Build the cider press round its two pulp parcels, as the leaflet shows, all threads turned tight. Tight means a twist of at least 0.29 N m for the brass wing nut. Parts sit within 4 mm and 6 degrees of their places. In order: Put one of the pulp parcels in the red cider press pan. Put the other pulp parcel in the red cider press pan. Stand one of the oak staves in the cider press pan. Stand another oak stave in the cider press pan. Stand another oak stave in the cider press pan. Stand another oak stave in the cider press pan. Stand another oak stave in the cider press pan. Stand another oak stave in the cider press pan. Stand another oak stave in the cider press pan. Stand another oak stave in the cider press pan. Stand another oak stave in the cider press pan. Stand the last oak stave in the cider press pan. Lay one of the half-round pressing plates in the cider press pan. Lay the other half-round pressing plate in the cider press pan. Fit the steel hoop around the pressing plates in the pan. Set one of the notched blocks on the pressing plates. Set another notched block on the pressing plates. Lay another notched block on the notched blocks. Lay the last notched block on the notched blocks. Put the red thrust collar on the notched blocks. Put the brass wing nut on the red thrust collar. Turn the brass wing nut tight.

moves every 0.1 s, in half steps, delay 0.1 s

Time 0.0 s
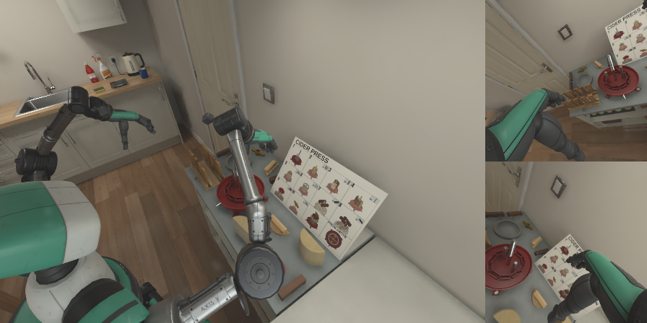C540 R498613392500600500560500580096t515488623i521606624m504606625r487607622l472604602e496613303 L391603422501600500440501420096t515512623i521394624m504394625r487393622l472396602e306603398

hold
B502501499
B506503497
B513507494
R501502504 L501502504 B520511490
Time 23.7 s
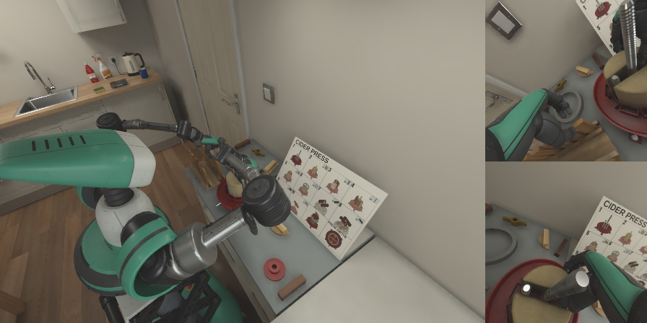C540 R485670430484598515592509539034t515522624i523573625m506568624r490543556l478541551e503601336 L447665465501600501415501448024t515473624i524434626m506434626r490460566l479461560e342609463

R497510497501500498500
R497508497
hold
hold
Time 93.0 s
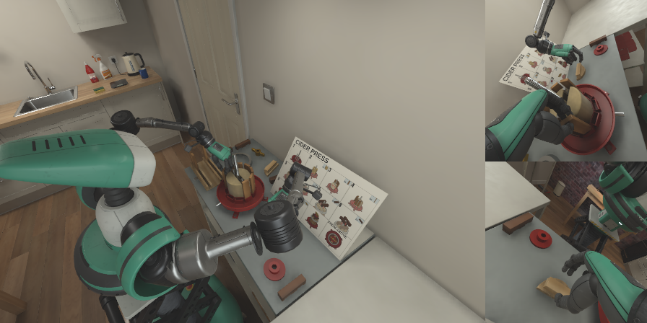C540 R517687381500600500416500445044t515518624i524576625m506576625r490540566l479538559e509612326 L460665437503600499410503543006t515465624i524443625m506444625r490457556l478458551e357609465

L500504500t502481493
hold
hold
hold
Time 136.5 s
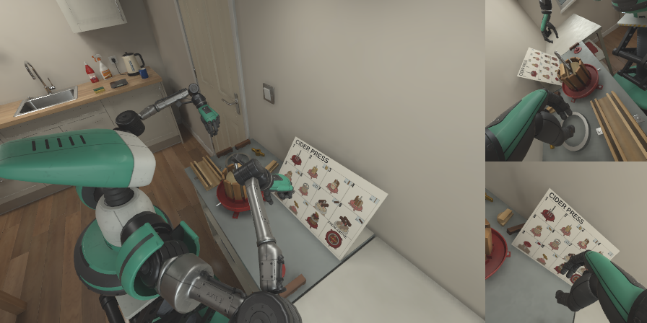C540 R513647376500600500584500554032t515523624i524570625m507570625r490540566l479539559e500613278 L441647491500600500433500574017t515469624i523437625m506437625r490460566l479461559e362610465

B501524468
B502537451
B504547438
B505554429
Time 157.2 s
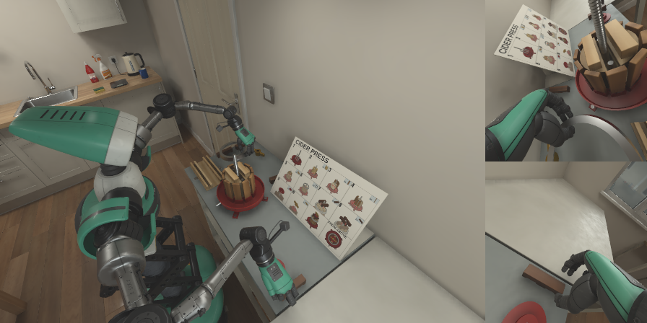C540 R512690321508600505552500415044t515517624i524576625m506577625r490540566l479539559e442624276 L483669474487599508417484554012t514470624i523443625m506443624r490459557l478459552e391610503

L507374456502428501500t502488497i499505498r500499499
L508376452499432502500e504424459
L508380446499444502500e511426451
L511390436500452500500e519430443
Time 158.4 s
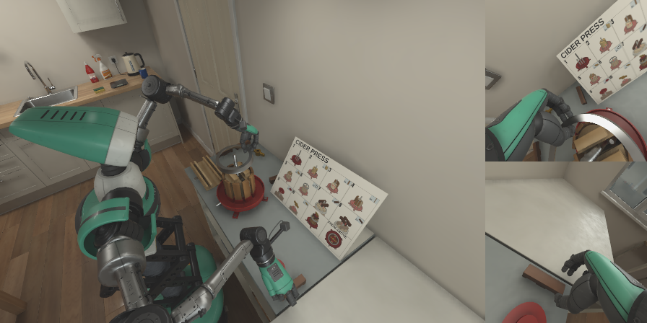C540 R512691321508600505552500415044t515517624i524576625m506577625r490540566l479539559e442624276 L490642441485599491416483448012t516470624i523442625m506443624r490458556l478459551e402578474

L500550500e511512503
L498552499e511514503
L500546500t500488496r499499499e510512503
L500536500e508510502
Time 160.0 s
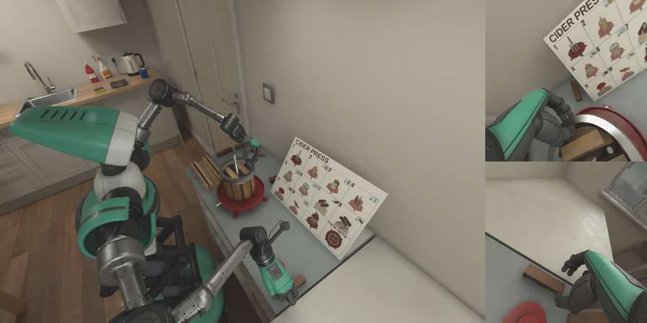C540 R512690321508600505552500415044t515517624i524576625m506577625r490540566l479539559e442624276 L491658442484598488417480448012t515469624i524442625m506443624r489457556l478459551e406584476

L498510499e505516512
L498510499
L498510499
L499508498m500506497
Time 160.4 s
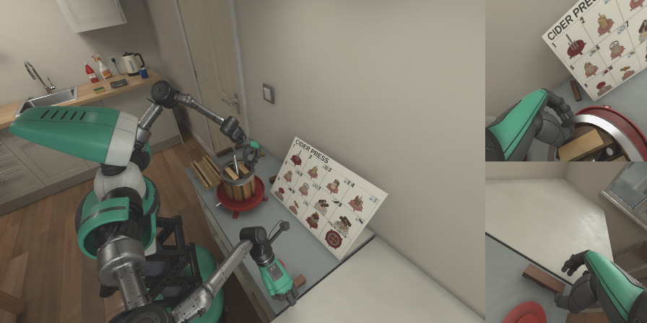C540 R512690321508600505552500415044t515517624i524576625m506577625r490540566l479539559e442624276 L490660442485598488417481448012t515469624i524442625m506443624r489457556l478459551e407586477

L497508497
L496508499
L498508499
L500508500
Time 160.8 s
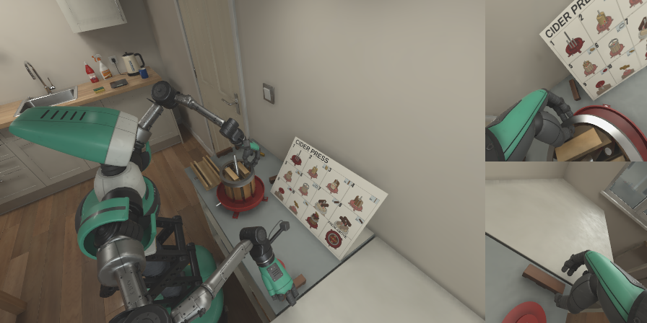C540 R512690321508600505552500415044t515517624i524576625m506577625r490540566l479539559e442624276 L490662441485598489417481448012t515469624i524442625m506443624r489457556l478459551e407587478

L502510501499500502500
L502508501497500503500
L502506501
hold
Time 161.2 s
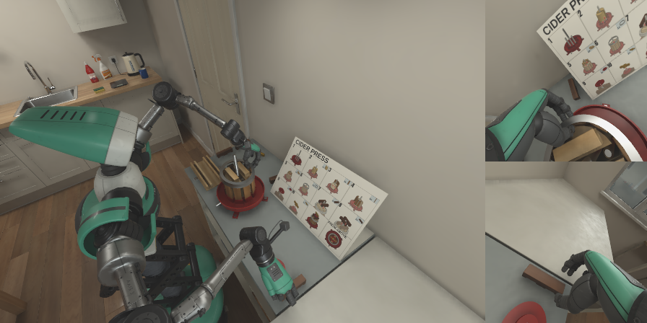C540 R512690321508600505552500415044t515517624i524576625m506577625r490540566l479539559e442624276 L490664442484598488417479448011t515469624i524443625m506443624r489457556l478459551e408588478

hold
L500502500t500490497
L501504502t500496499i500502499m500502499
Lt500501500i500499500m500499500
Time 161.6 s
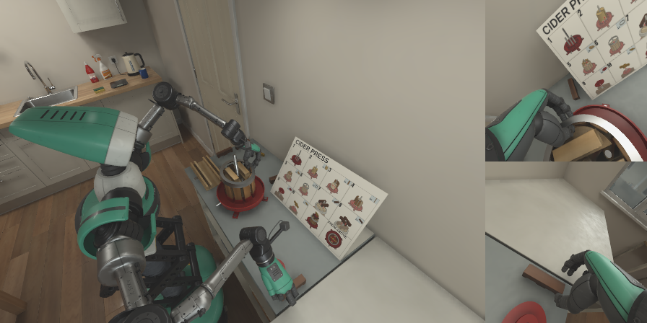C540 R512690321508600505552500415044t515517624i524576625m506577625r490540566l479539559e442624276 L491664442483598487417479448011t515469624i524442625m506443624r489457556l478459551e408588478

L501502502t500501500
L501502502t500501500i500498500m500498500
L503498503t500499500i500499500m500499500
L501474504500502500500t500501500i500498500m500498500
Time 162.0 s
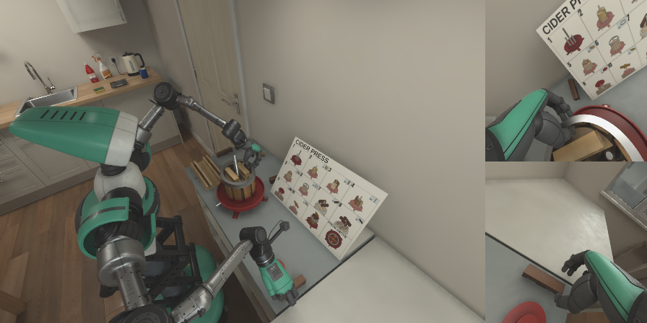C540 R512690321508600505552500415044t515517624i524576625m506577625r490540566l479539559e442624276 L491664442483598487417479448015t515471624i524441625m506442624r489457556l478459551e409588478

L496450513500506500500t500507500i500490500m500490501r500501502l500501502
L482454551502522494500t500516500i500484500m500484501r500501504l500501503e451490546
L468482593501538490500t500512500m500485501r501503505l501502506e426508580
L456512618501548490500t500506500r500501506l500500504e409542606
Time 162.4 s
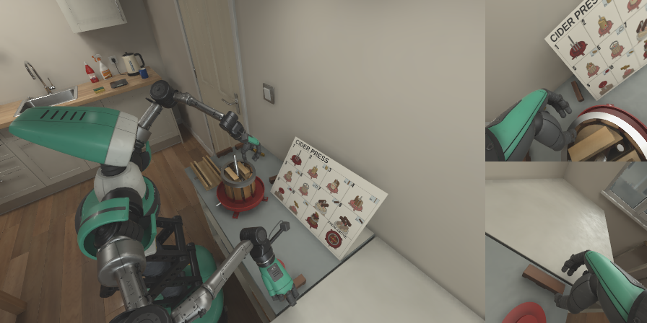C540 R512691321507600505552500415044t515517624i524576625m506577625r490540566l479539559e442624276 L489658448484598490412481456036t515481624i524429625m506430625r490458558l478460553e405587481

L452526623499550491500i500497500r500500504l500500502e407570606
L451536619499554496500t500499500r500500504l500500502
L451542613499558498500r500500502
L448548608500558500500r500500502
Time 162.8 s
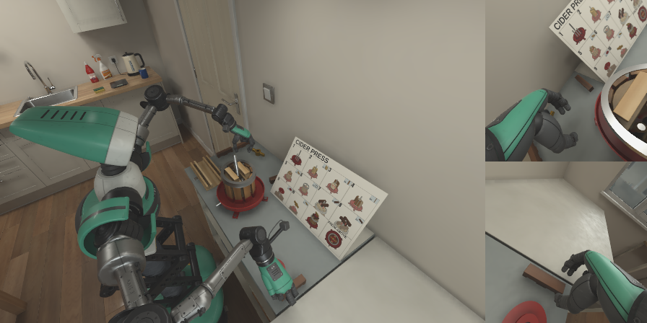C540 R512690321508600505552500415044t515517624i524576625m506577625r490540566l479539559e442624276 L480663472487599494401487490044t515483624i524424625m506424625r490460564l478460557e386598501

L447552607500556500500r500500502l501500502e434564538
L447556607498556499500e442552526
L447556607496560499500
L447560605493564496500l500501501
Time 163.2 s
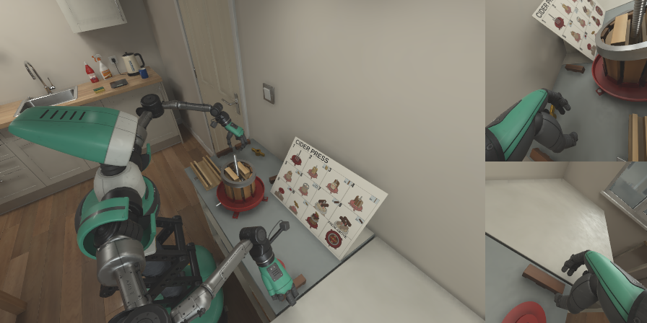C540 R512690321508600505552500415044t515517624i524576625m506577625r490540566l479539559e442624276 L469673493487599498405489528044t515483624i524424625m506424625r490460566l479460559e372611510

L449558606492570493500
L452558604488572492500
L455554599488570492500e545530495
L463546581490560493500
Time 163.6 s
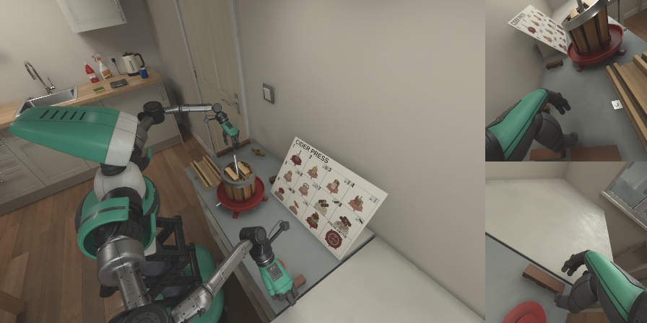C540 R512690321508600505552500415044t515517624i524576625m506577625r490540566l479539559e442624276 L459685514491599496427496568044t515483624i524424625m506424625r490460566l478461560e370621512

L473534561494546494500
L484520533497526497500
hold
hold
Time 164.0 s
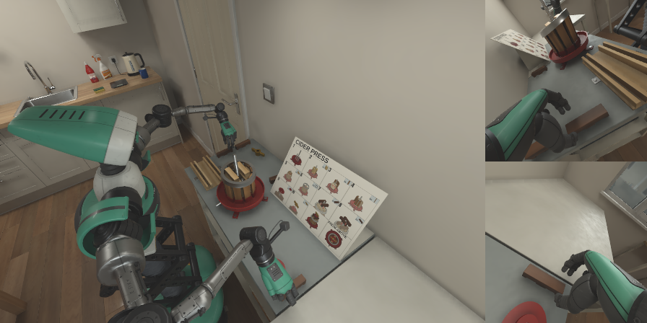C540 R512690321507600505552500415044t515517624i524576625m506577625r490540566l479539559e442624276 L454691525493600494448502585044t515483624i524424625m506424625r490460566l478461560e379626510

hold
L500500500
L499510502500502500500
L500530508501506502500
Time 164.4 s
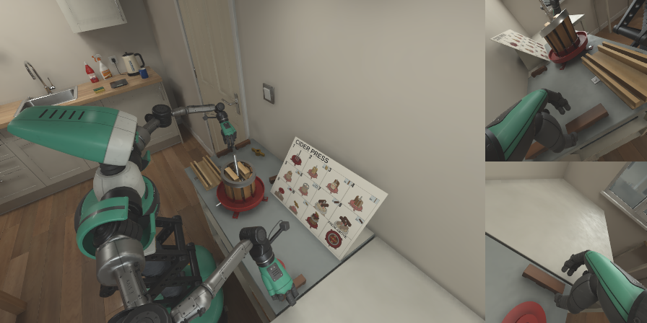C540 R512690321508600505552500415044t515517624i524576625m506577625r490540566l479539559e442624276 L454691525493600495448501585044t515483624i524424625m506424625r490460566l478461560e379626510

L498546512501506502500t500495500i500504500m500504500
L498548508t500490500i500510500m500510500
L499536504t500488500i500511500m500511500
L500520500t500490500i500511500m500511500
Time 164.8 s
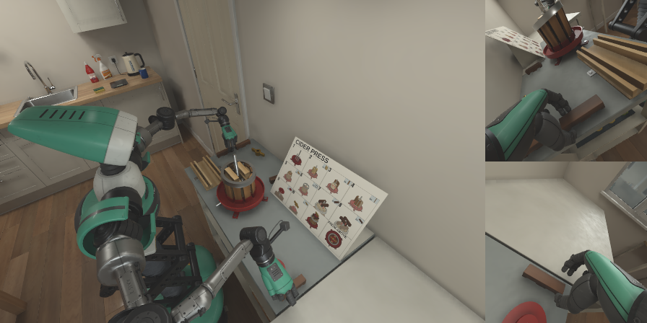C540 R512690321508600505552500415044t515517624i524576625m506577625r490540566l479539559e442624276 L454700527492600495451500587032t515477624i524430625m506430625r490460566l478461560e383629509

Lt500492500i499504500m500505500
Lt500503500i499499500m500505500
Lt501493498i499503499m500502499r500500499l501499499
Lt502484495i499509498m499507497r500500497l501500497
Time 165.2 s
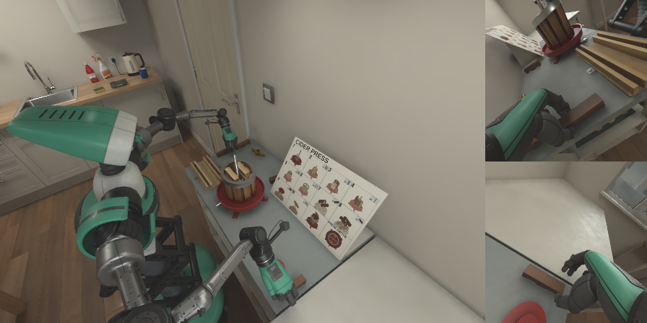C540 R512690321508600505552500415044t515517624i524576625m506577625r490540566l479539559e442624276 L454701527492600495450500587023t515473625i523434625m506437626r490460566l478461560e384631508

Lt502474491i499513496m499509495
Lm499510495r500500497l501500497
Li498513496m500511496r500500497l501500497
Lr500500497
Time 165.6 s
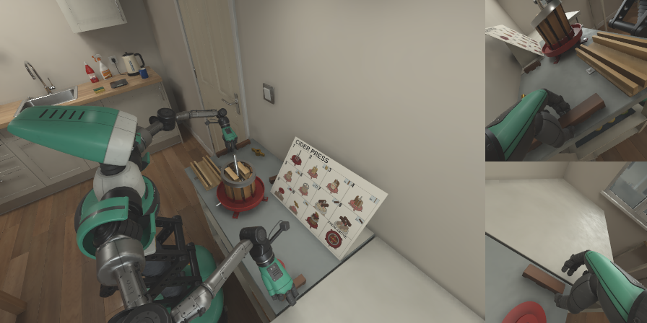C540 R512690321508600505552500415044t515517624i524576625m506577625r490540566l479539559e442624276 L454701527492600495450500587019t515470624i524436625m506437625r490460563l479461556e384631508

R498494514499498502500t500505500i500495500m500495500 Lr500500497l500500498
R495486543 Lm499512495r500500497l500500498
R493476577501498504500t500505500i500495500m500495500
R492470602502498507500t500504500i500494500m500495500 Lr500499497l500499498
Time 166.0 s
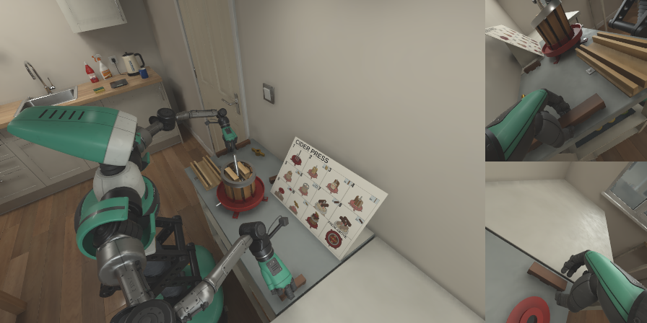C540 R512689326507600505553500415035t515521624i524572625m506572625r490540566l479539559e444623278 L454701527492600496450500587019t515470624i524436625m506437625r490460559l479461554e384631508

R490464616502496507500t500504500i500495500m500495500
R489462620500496506500i500494500m500495500
R489462620500496508500t500504500i500494500m500495500
R491464619502496509500t500504500i500494500m500495500 Lt503476492r499499499l500499499
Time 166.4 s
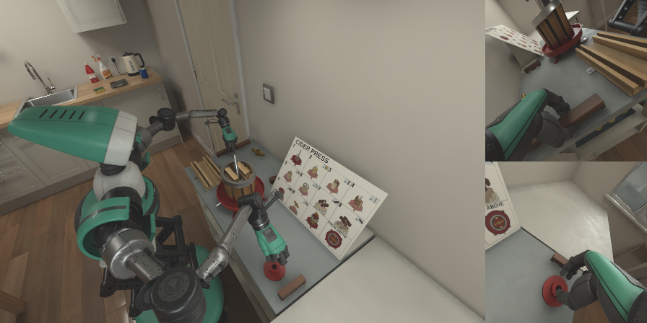C540 R509682349502600505555503416025t516525624i524565626m506567625r490540566l479539559e456617291 L454701527492600496450500587019t515470624i523436625m506437625r490459557l479460552e384631508

R491464619503496509500t499504500i500494500m500495500
R489462620502496509500t499504500i500494500m500495500e540474596
R489462620502494509500t500504500m500495500e534476602 Lr500498499l500499500
R489462620502494509500t500504500m500495500e524468606
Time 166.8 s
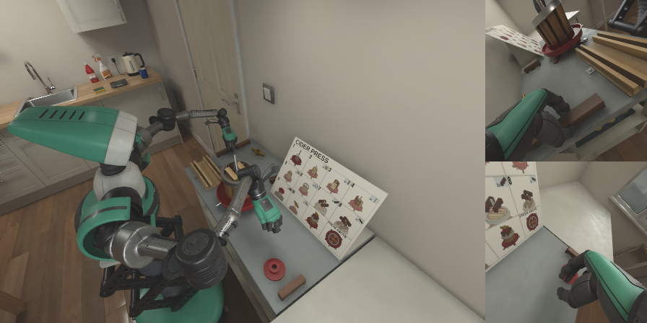C540 R507675373495600506557507418014t515530624i524558626m506560626r490540566l479539559e466612309 L454701527492600496450500587019t515470624i523436625m506437625r490458557l478459551e384631508

R491462619503496509500t500504500e512464610
R489462620502496509500t500504500e503460614
R489464618502496507500t500501500i499499500e494464615
R489464618502496507500t500505499i499497499m500497499r500500499
